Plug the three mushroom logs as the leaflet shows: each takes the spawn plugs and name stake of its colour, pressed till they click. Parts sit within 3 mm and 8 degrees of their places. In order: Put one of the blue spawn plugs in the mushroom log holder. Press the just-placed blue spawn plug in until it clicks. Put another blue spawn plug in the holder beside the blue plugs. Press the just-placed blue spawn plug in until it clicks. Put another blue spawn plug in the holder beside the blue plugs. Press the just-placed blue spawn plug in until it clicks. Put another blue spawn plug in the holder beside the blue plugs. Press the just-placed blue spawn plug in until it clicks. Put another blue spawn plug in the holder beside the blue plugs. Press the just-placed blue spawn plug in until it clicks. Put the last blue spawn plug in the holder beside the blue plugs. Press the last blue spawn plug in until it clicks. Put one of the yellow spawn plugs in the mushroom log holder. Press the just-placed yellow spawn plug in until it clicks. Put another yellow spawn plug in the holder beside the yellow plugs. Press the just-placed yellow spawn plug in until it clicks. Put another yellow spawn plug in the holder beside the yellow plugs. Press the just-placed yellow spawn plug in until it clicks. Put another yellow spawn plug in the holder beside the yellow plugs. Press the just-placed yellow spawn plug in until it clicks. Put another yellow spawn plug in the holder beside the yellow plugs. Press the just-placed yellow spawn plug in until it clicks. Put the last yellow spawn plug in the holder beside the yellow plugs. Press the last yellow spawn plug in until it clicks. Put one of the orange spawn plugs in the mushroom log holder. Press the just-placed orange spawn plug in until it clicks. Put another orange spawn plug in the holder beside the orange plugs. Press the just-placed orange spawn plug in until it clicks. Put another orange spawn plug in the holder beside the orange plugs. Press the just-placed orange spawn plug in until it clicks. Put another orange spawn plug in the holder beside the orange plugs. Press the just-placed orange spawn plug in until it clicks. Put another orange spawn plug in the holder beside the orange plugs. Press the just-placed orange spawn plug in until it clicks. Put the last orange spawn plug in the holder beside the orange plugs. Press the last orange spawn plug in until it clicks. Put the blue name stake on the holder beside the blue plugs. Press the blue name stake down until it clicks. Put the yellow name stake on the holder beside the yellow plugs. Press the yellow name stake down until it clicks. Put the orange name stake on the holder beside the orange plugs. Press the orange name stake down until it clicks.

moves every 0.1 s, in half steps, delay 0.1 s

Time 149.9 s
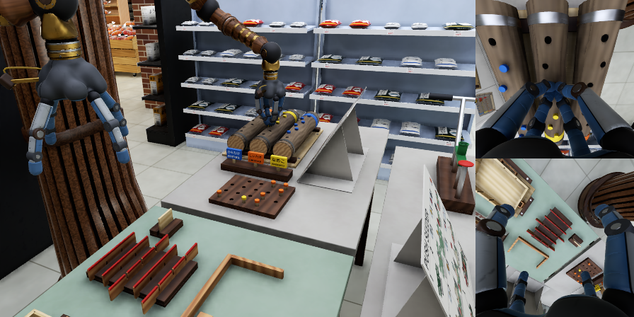C524 R416572425500600500548500588195t500390679i609500679m500609679r391500679e313509424 L529626621500600500405500469003t500513681i512502680m502490683r492501683e464517692

L496478486t500494496i495498496m498507494r506499495
L492468473t500504497i505498498m498495496r492500498
L481468446t500512499i512499499m497484499r491500494e522498482
L475476417t500512499i512499500m498488497r481500499e531510465
L472486401t500508500r487500499e533522450
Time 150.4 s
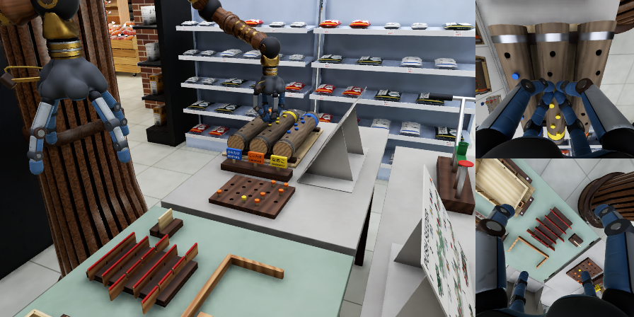C524 R416572425500600500548500587195t500390679i609500679m500609679r391500679e312509424 L527619609500600500405500469023t500522679i520500678m500479680r485500678e467517689

L472494397e533528442
L471498395e532530436
L472500397e532532432
L472500397e529530429
L470502399e527528427
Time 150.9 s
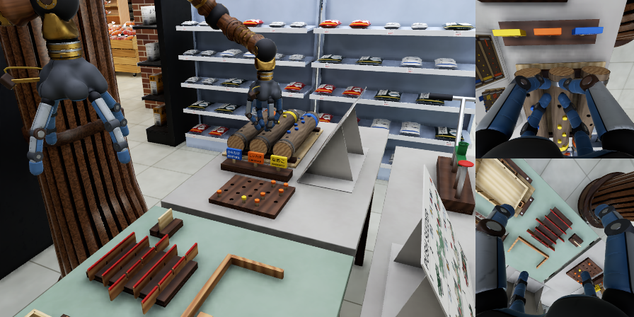C524 R417572425500600500548500588195t500390679i609500679m500609679r391500679e312509424 L520619581500600500405500469029t500525679i524500679m500476679r476500679e476525672

L473502403e525526425
L473504409e521526426
L474512411e516524425
L476522411e514524421
L475526407e513524415
